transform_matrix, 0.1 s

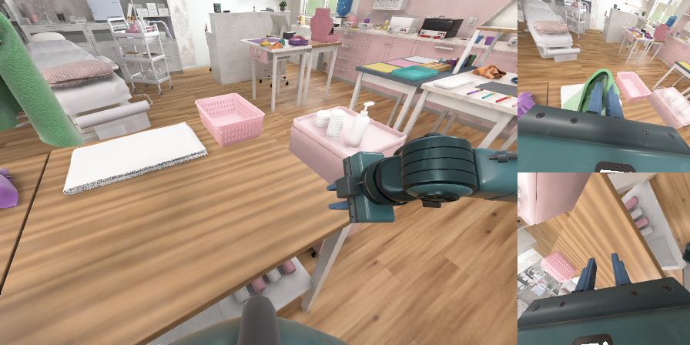R 411 -158 931, 55 20 -81, -83 0 -56, 28. L 445 396 1257, 94 10 -32, 11 -99 1, 8. Base. Head 0 40. Camera 114 0 1247, 77 0 -64, 0 -100 0
right matrix: 0.112 -0.826 0.552 0.411 -0.980 -0.001 0.198 -0.158 -0.163 -0.563 -0.810 0.931; gripper: 0.028
left matrix: 0.319 0.106 0.942 0.445 0.042 -0.994 0.097 0.396 0.947 0.009 -0.322 1.257; gripper: 0.008
base: 0.000 0.000 0.000
head: 0.002 0.700

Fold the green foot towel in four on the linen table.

right matrix: 0.113 -0.826 0.552 0.411 -0.980 -0.001 0.199 -0.158 -0.164 -0.563 -0.810 0.931
left matrix: 0.333 0.000 0.943 0.466 0.016 -1.000 -0.005 0.355 0.943 0.017 -0.333 1.253; gripper: 0.005
